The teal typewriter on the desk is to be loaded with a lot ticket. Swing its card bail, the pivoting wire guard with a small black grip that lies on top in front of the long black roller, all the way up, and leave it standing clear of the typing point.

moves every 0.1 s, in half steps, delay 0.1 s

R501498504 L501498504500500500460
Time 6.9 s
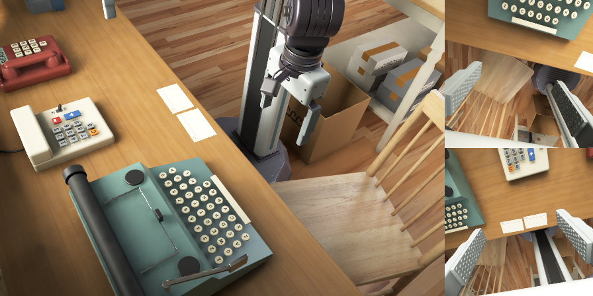C549 R441610445500600500445500584104e457511506 L539631382500600500445500584104e578517408

L494502501499502506460
L483508495496502513460
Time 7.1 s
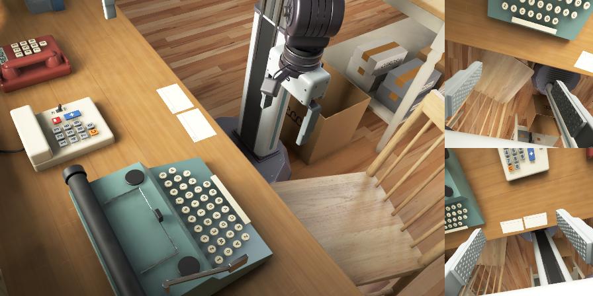C549 R441610445500600500445500584104e457511506 L538632382498600500446499584091e579518408

L468516486492504523460
L453524479490506531460
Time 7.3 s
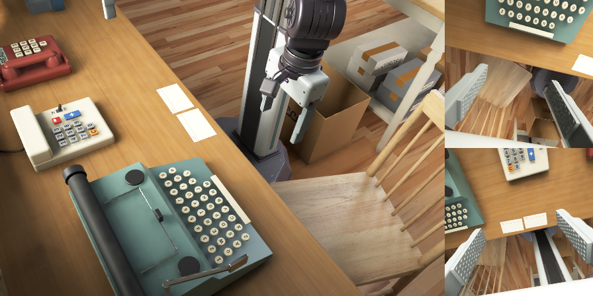C549 R441610445500600500445500584104e457511506 L536633380492600498447497585077e582521407

L444530474488506534500
L438532471485506536500
